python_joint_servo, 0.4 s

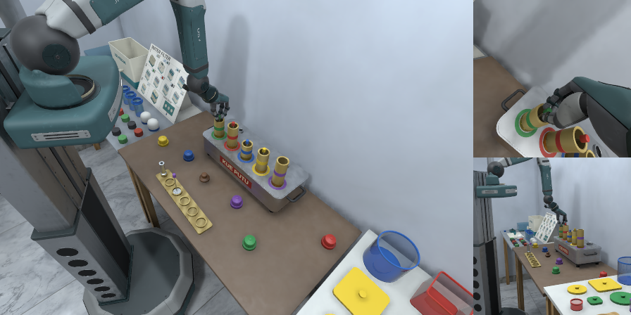R joints -34 60 115 -33 0, 457 289 229, 0 0 -100, 83 56 0, 4, tips 16 37 124, 25 56 126, 7 56 125. Torso joints 931. Camera 330 -589 900, 17 68 -72, 98 -18 6
arm.servo_j([-0.599, 1.056, 2.011, -0.568, 0.000])
arm.gripper.move(0.004)
arm.move_thumb(0.016, 0.037, 0.124)
arm.move_index(0.025, 0.056, 0.126)
arm.move_middle(0.007, 0.056, 0.125)
torso.move(0.931)

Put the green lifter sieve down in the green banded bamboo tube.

arm.servo_j([-0.599, 1.068, 2.004, -0.574, 0.000])
arm.gripper.move(0.000)
arm.move_thumb(0.017, 0.044, 0.122)
arm.move_index(0.023, 0.051, 0.124)
arm.move_middle(0.007, 0.053, 0.123)
